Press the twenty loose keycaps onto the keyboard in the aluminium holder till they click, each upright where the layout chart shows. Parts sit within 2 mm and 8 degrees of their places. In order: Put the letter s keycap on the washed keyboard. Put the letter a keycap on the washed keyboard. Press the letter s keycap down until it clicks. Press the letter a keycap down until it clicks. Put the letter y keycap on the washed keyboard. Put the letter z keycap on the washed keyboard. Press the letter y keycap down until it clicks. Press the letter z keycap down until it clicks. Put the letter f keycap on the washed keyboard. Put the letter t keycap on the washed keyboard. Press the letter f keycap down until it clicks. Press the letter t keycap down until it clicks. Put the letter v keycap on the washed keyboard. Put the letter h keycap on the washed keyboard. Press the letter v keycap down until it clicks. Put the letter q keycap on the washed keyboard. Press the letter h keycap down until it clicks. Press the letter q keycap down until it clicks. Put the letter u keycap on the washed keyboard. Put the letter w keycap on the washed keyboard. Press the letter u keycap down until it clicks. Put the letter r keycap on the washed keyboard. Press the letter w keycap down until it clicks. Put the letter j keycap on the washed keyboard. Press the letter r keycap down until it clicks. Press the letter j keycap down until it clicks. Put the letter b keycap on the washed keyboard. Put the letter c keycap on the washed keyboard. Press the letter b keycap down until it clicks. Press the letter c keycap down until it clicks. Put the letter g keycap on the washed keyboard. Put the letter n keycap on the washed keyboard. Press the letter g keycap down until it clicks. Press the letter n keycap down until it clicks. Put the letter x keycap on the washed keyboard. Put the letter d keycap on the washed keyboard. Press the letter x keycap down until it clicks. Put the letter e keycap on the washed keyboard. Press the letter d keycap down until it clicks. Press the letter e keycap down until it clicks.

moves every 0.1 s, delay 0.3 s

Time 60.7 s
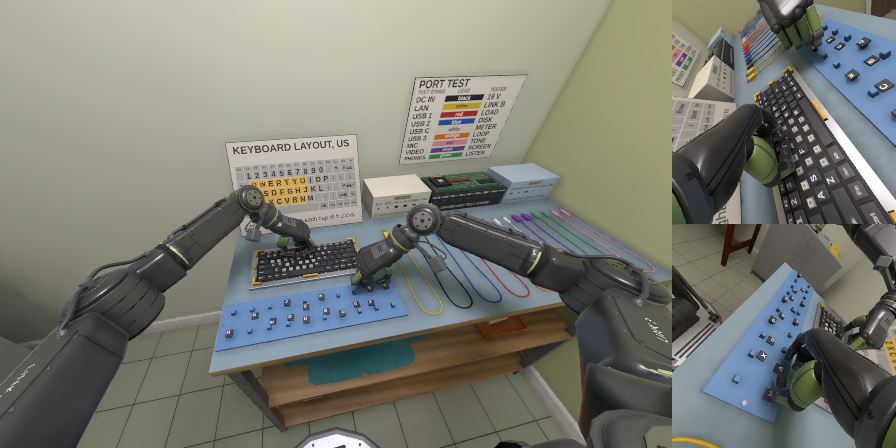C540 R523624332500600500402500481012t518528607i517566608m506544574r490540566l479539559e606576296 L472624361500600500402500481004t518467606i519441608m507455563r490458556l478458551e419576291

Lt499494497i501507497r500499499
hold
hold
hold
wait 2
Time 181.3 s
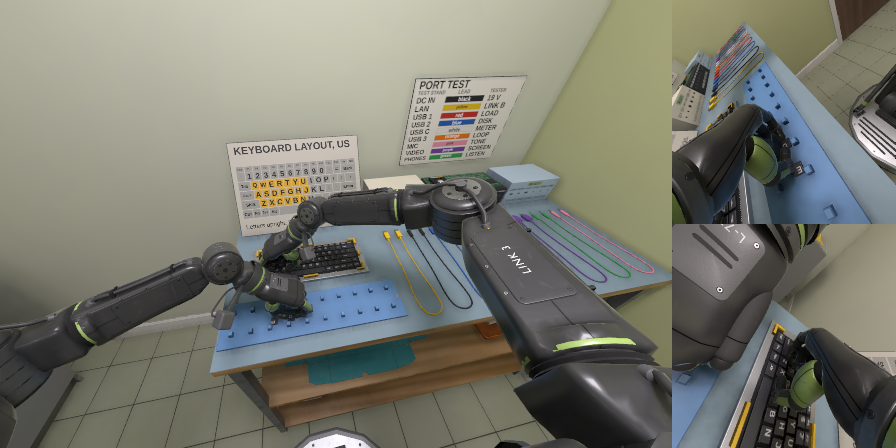C540 R463627347500600506400500490015t517526606i517568608m507544574r490541566l478539560e552554321 L474629316500600500401500488004t518467606i518441608m507455563r489458556l478458551e391582270

hold
R501499499
hold
hold
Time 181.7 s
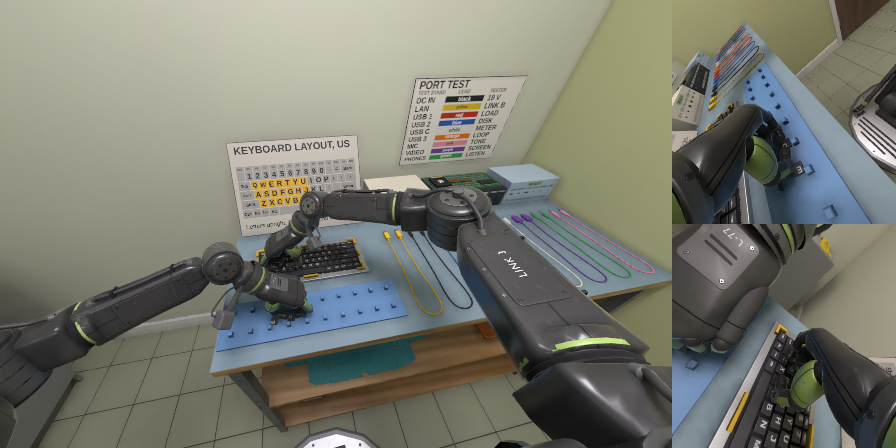C540 R464626348500600500402500482015t517526606i517568608m507544574r490541566l478539560e551558321 L474629316500600500401500488004t518467606i518441608m507455563r489458556l478458551e391582270

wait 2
R499500499504512500500
R497501499508522501500e504470500
R497500498506518501500
R498501498502509501500
R499502499500504500500
R499500500500501500500
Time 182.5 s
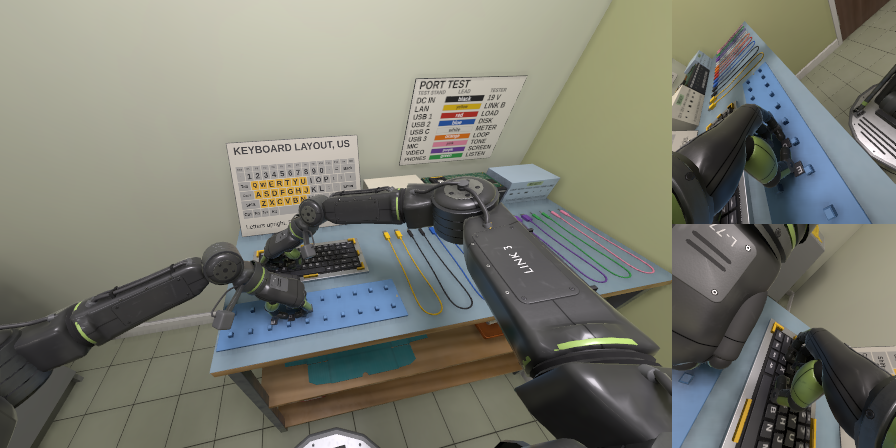C540 R463627348501600506400501499015t517526606i517568608m507544574r490541566l478539560e553552321 L474629316500600500401500488004t518467606i518441608m507455563r489458556l478458551e391582270

R498499500
R499499499500498500500
R500499498500494500500
R501499498500490500500
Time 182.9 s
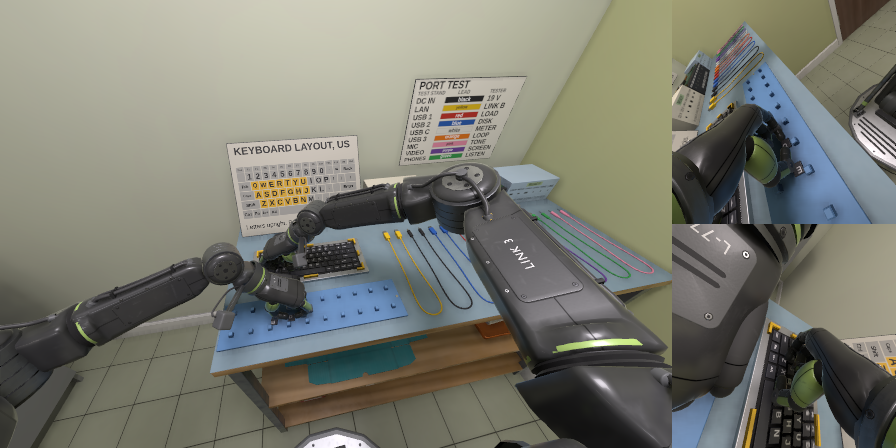C540 R463628348501600507400500508015t517526606i517568608m507544574r490541566l478539560e551549320 L474629316500600500401500488004t518467606i518441608m507455563r489458556l478458551e391582270

R501499498500490500500
R501499499500493500500
R500499499500496500500
hold
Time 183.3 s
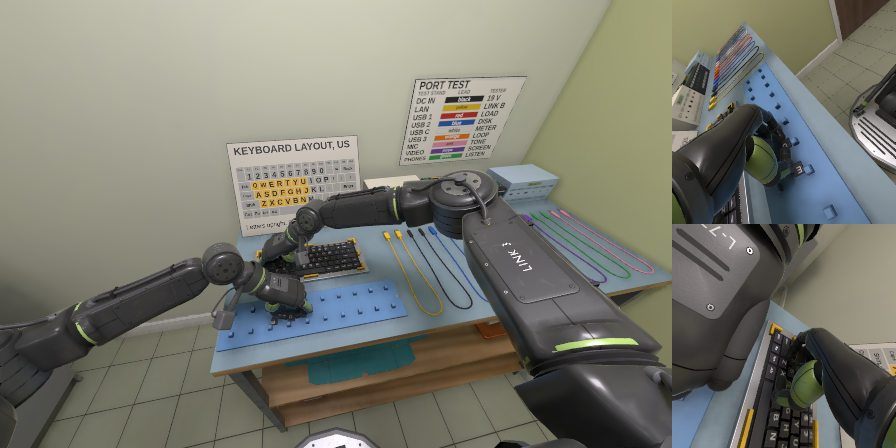C540 R462628347500600507400500499015t517526606i517568607m507544574r490541566l478539560e552552321 L474629316500600500401500488004t518467606i518441608m507455563r489458556l478458551e391582270

R502498499
R504498500499499500500
R506496501496495499500
R507495501494491499500
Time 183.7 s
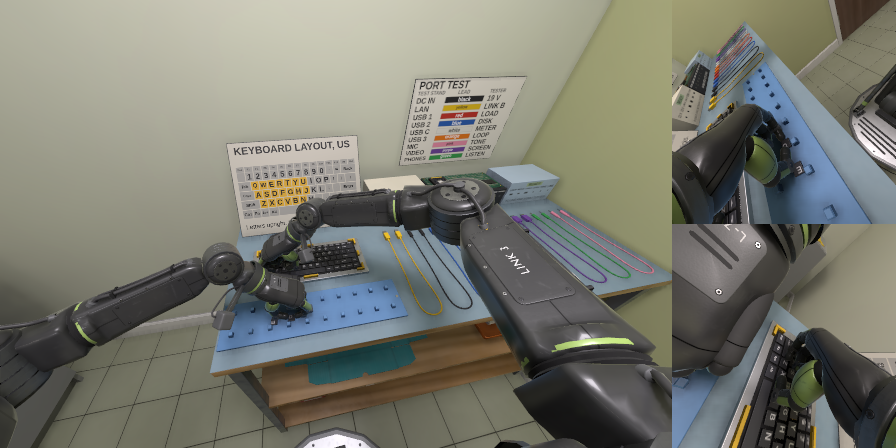C540 R462628347500600507400500492015t517526606i517568607m507544574r490541566l478539560e552555321 L474629316500600500401500488004t518467606i518441608m507455563r489458556l478458551e391582270

R504496500495493500500
R502498499498497500500
hold
hold
